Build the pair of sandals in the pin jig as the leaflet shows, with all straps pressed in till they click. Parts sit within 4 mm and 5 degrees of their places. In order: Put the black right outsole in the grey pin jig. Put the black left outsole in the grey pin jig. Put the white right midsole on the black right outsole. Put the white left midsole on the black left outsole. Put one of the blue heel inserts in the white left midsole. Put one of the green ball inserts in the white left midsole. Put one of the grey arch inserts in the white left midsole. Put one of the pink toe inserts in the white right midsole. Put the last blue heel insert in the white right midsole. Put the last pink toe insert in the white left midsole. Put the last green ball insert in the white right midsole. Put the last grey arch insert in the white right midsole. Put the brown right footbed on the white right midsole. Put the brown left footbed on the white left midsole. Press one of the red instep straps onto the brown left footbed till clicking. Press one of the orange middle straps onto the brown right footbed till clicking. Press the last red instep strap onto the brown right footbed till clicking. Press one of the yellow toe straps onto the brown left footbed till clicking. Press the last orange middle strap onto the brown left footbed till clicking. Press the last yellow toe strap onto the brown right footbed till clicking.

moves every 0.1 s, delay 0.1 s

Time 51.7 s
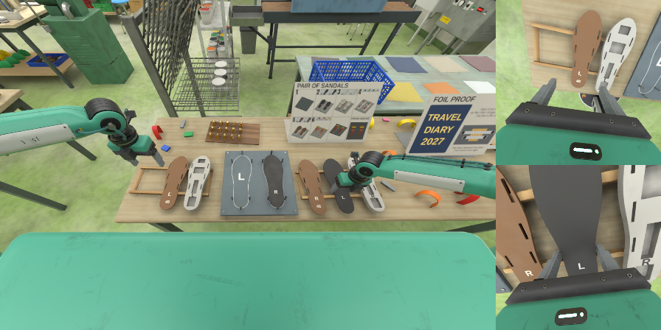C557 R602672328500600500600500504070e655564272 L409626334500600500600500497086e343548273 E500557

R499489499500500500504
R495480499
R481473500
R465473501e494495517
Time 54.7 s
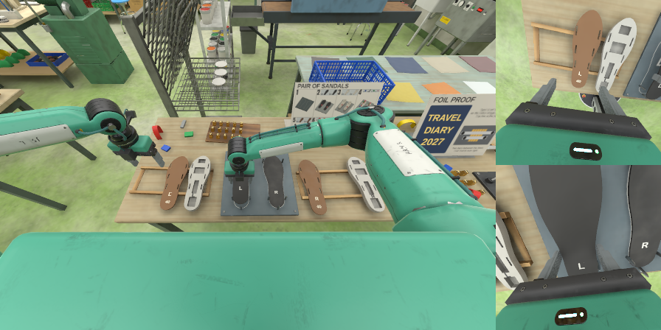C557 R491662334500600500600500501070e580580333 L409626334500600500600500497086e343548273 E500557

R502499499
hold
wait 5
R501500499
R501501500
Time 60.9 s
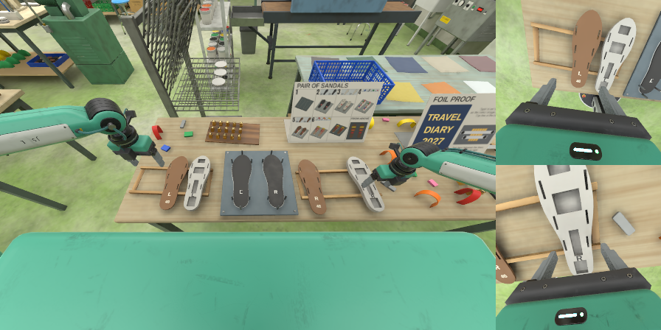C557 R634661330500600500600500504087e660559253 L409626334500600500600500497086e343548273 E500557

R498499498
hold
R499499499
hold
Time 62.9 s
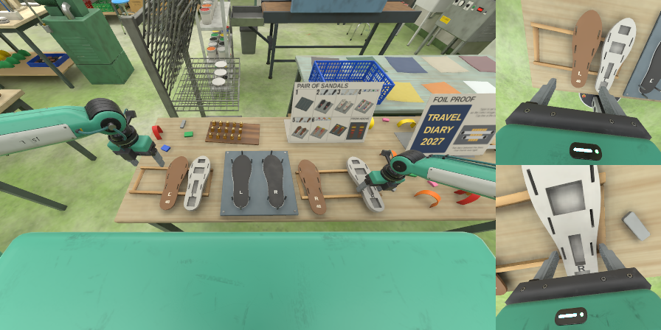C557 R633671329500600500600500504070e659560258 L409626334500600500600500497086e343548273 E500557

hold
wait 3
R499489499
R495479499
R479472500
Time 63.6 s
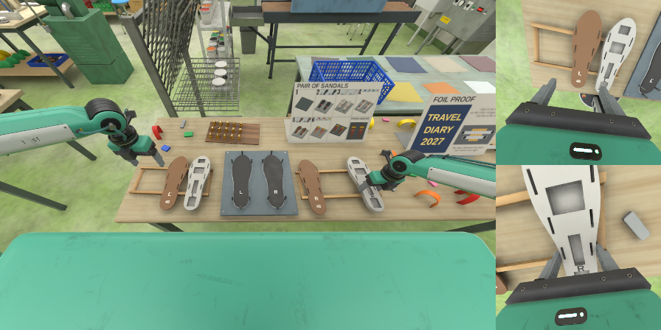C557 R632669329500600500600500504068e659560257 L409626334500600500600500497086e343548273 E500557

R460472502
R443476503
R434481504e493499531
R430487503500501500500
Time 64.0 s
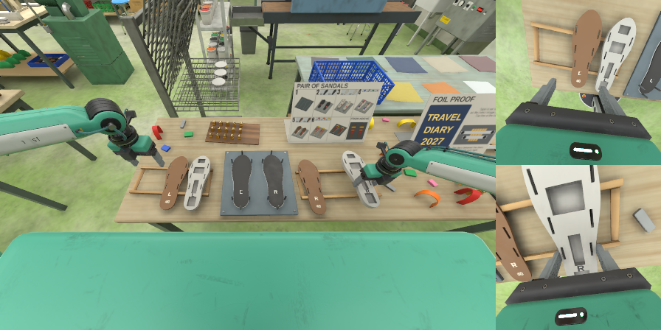C557 R618659330500600500600500504068e659559259 L409626335500600500600500497086e343548274 E500557

R429489504
R429491502
R429491503e477503553
R429492503500501501500e470503557
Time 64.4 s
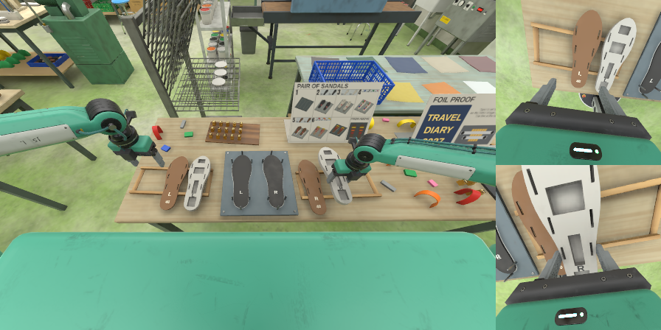C557 R588654332501600500600499503068e653561277 L409626334500600500600500497086e343548273 E500557

R430492504
R428493503
R428494503
R433499503e452510549
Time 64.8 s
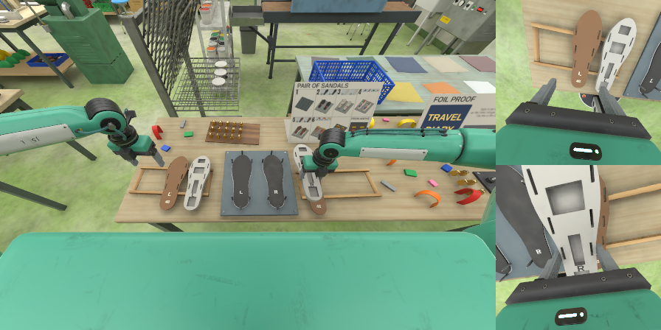C557 R559651333500600500600500502068e639563300 L409626334500600500600500497086e343548273 E500557

R439505502500501500500e452510543
R455513501e461513530
R472519501e473517517
R488520500501500501500e486514507
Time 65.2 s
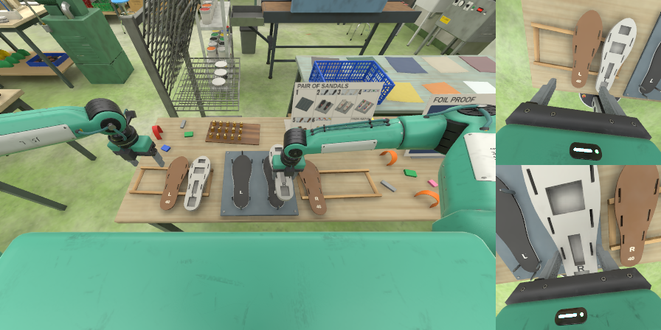C557 R534654334501600499600499501068e620568318 L409627334500600500600500497086e343548273 E500557

R498516499
R502508499
hold
hold
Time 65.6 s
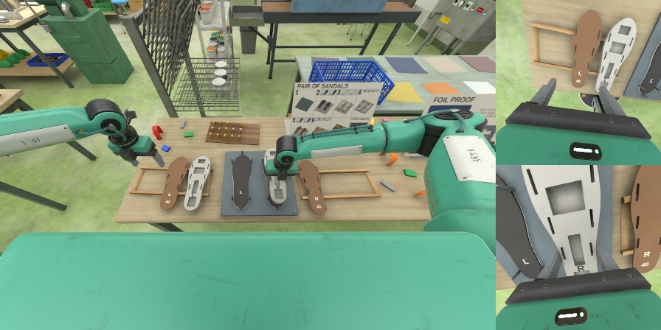C557 R530661335500600500600500501068e616573319 L409627334500600500600500497086e343548273 E500557

hold
hold
hold
R502499500
hold
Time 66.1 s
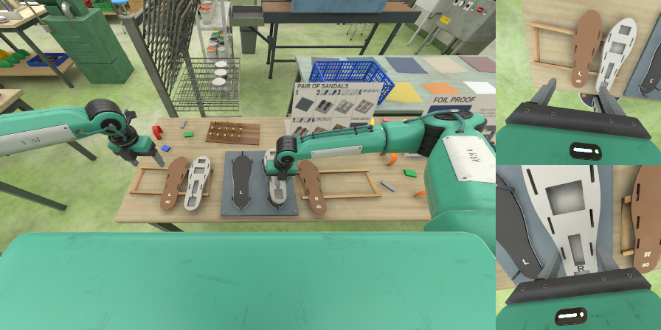C557 R530661335500600500600500501068e616573319 L409627334500600500600500497086e343548273 E500557

hold
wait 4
R500500497
R500502496
R501503497
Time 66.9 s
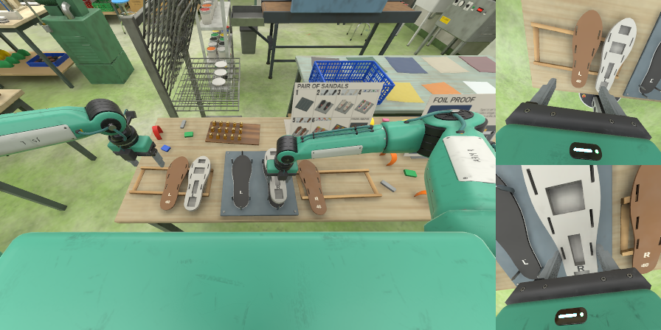C557 R531661335500600500600500501068e616573319 L409627334500600500600500497086e343548273 E500557

R501504499
R501508499
R501512499
R501514499
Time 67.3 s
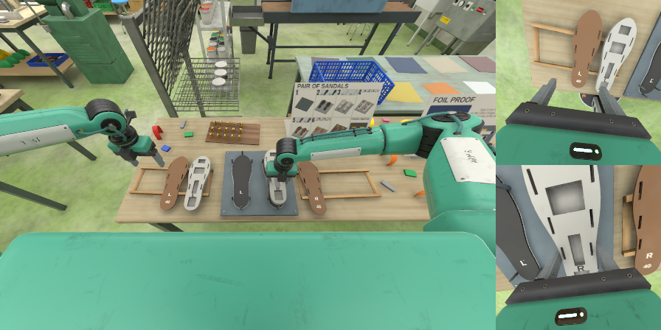C557 R531663334500600500600500501068e616574319 L409627334500600500600500497086e343548273 E500557

R501514499
R501511499
R500507499
hold
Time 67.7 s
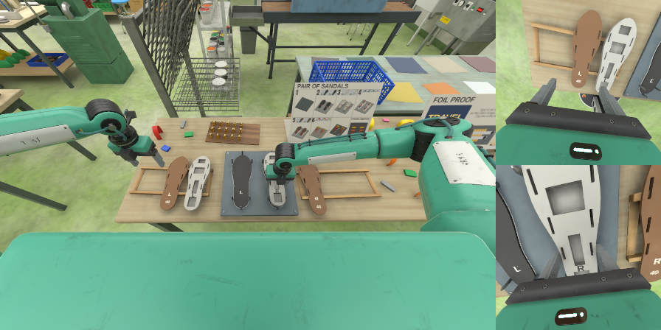C557 R531669334500600500600500501068e615578319 L409627334500600500600500497086e343548273 E500557

R501500499
hold
hold
R501499499500499500516
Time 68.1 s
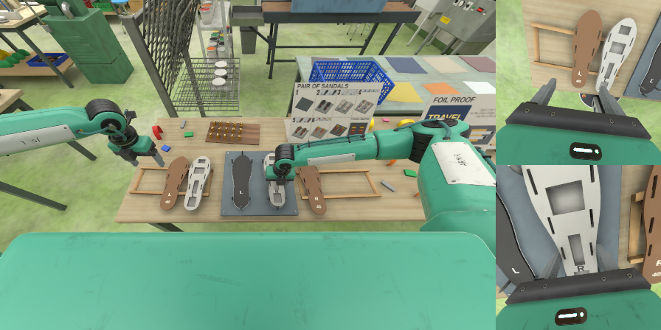C557 R531670334500600500600500501068e615578319 L409627334500600500600500497086e343548273 E500557

hold
hold
hold
R501497499 L501497499
R500488499e501492502 L501490499
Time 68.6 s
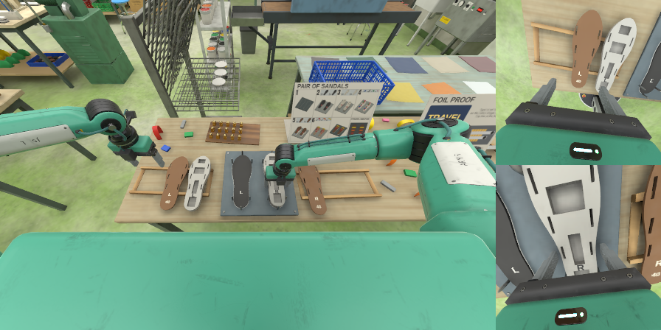C557 R531670334500600500600500502084e615578319 L409627334500600500600500497086e343548273 E500557

R502476499e503485502 L502483499500500500492
R508468499500499500500e511479498 L509486497
R518464500500498500477 L517494496
R538468500500495500500 L528511496
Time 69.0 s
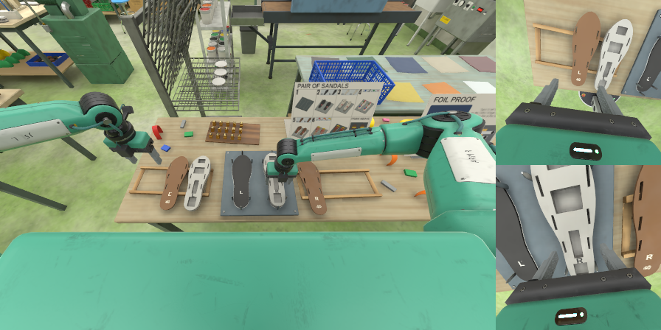C557 R532661334500600500600500502084e618572319 L411622334500600500600500497078e343547273 E500557

R557475500500492500462 L536526495
R568482500500490500500e550479455 L542538494
R570486500500490500500e546481451 L544544493
R570491500500490500500e541486449 L541547493501501500500e527516546
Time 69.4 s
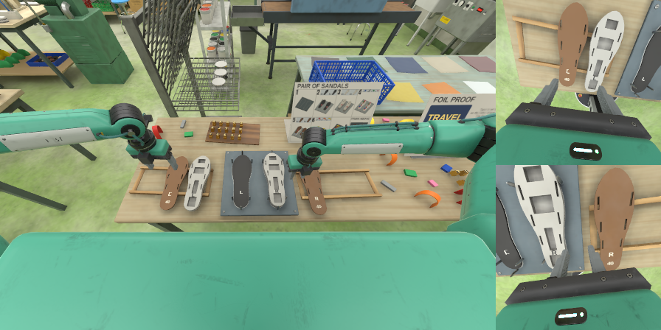C557 R553650335500600500599500512038e635563305 L424631332500600499600500497078e349548286 E500557

R568495500500490500500e535489449 L535548494e528519542
R559503500500492500500 L524543495
R546509500500494499500 L513537497
R529514499500496499500 L505527499
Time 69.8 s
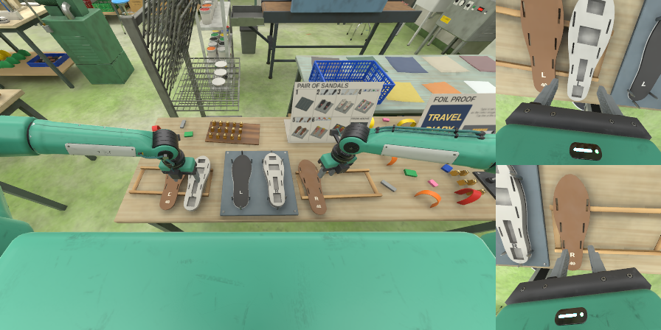C557 R580648335499600500597501526038e650558284 L438651330499600500600501496078e359555302 E500557

R513513500 L500518499
R503507500 L499508499
R500502499
hold
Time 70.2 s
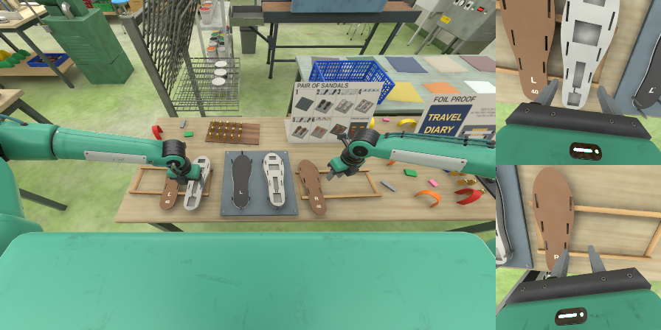C557 R588654335500600500596500529038e652559279 L440660330500600500600500496078e362560305 E500557

hold
hold
R499499499500499500500
R498499499 L498499500
R497499499
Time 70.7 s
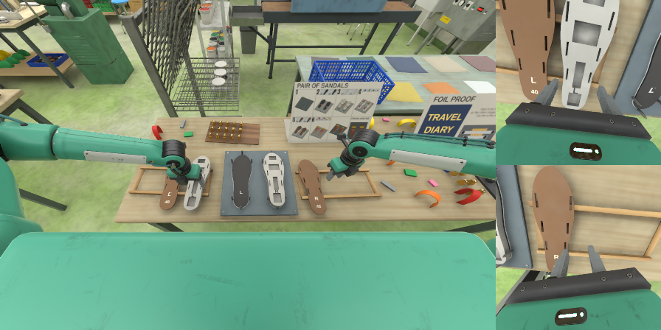C557 R588654335500600500595500530038e652559279 L440660330500600500600500496078e362560305 E500557

hold
hold
hold
L499507500
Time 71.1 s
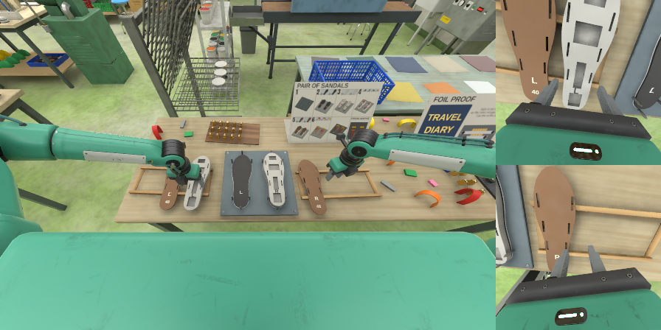C557 R587654335500600500595500530038e652559280 L439659330500600500600500496078e362560304 E500557

L499516501
L499522501
R500499500 L499521501
L499517500
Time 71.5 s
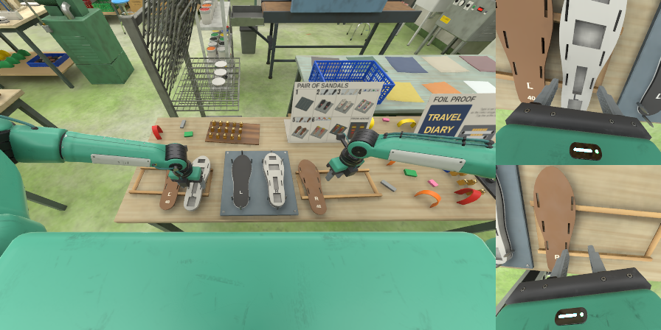C557 R588654335500600500595500530038e652559280 L439666331500600500600500496078e363563305 E500557

L500510499
L500505498
hold
hold
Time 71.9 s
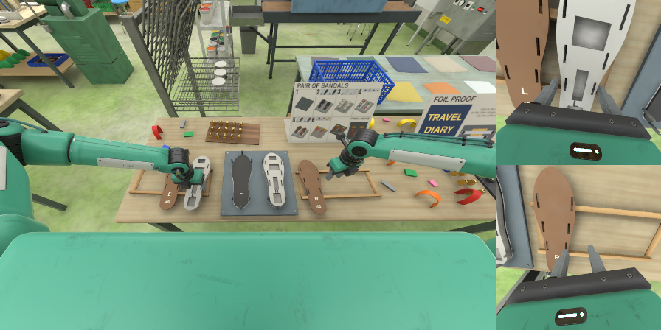C557 R588654335500600500595500530038e652559280 L439671331500600500600500496078e364566306 E500557

L499499500500499500483
hold
L500499499500500500500
L500499499
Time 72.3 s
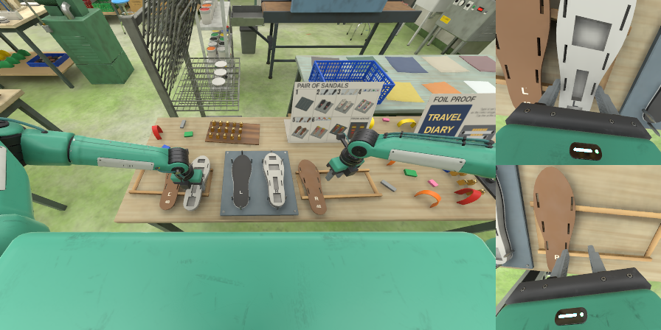C557 R588654335500600500595500530038e652559280 L439671331500600500600500496068e364566306 E500557

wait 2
L500489499500500500504e500492501
L504478499e500487502
L518470500e507487509
L534468501500499500500e518490519
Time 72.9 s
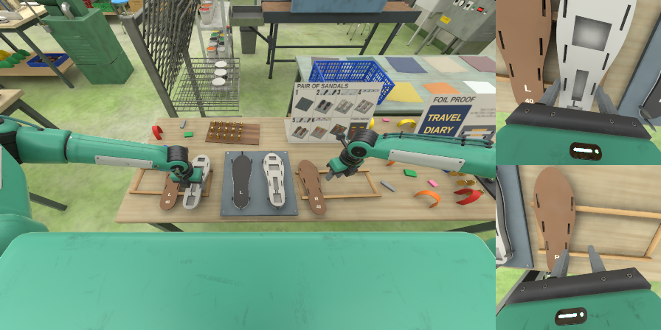C557 R588654335500600500595500530038e652560280 L440667331500600500600500496068e364564306 E500557

L550470503e531492530
L561475503500499500500e544496537
L565482503500498500500e550501537
L565485503e554503534
